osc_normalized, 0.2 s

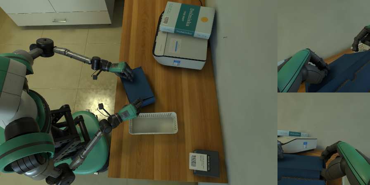R 563 -111 89, 68 43 -59, 73 -30 62, 18, tips 14 31 124, 24 63 125, 6 64 125, -10 40 66, -22 39 59. L 591 35 90, 44 -57 -69, -67 31 -68, 0, tips 16 -48 121, 25 -51 126, 7 -52 127, -10 -41 62, -22 -39 56. Base. Camera 481 -480 1078, 10 38 -92, 90 -43 -8

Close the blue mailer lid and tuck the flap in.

[-0.001, -0.012, -0.034, 0.030, 0.000, 0.001, 0.70, 0.000, 0.000, 0.000, 0.000, 0.000, 0.000, 0.000, 0.000, 0.000, 0.000, 0.000, 0.000, 0.000, 0.000, 0.000, 0.000, -0.011, -0.014, 0.000, 0.000, 0.000, 1.00, 0.000, 0.000, 0.000, 0.000, 0.000, 0.000, 0.000, 0.000, 0.000, 0.000, 0.000, 0.000, 0.000, 0.000, 0.000, 0.000, 0.000, 0.000]
